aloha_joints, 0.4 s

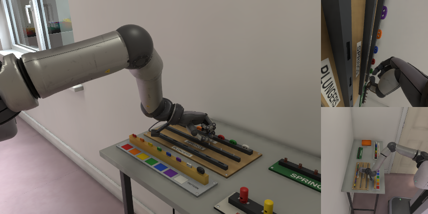R joints 105 14 34 87 45 71 -105, 608 -180 816, 15 -77 -61, 99 13 8, 0, tips 14 31 90, 15 48 92, 5 36 62, -8 34 55. Torso joints 717. Base. Camera 8 -771 1265, 54 75 -38, 80 -60 -5
[1.832, 0.238, 0.591, 1.511, 0.777, 1.235, -1.836, 0.00, 0.014, 0.031, 0.090, 0.015, 0.048, 0.092, 0.005, 0.036, 0.062, -0.008, 0.034, 0.055, 0.717, 0.000, 0.000, 0.000]

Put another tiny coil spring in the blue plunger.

[1.799, 0.227, 0.582, 1.488, 0.764, 1.230, -1.817, 0.00, 0.014, 0.031, 0.090, 0.015, 0.048, 0.091, 0.005, 0.036, 0.062, -0.008, 0.034, 0.055, 0.717, 0.000, 0.000, 0.000]
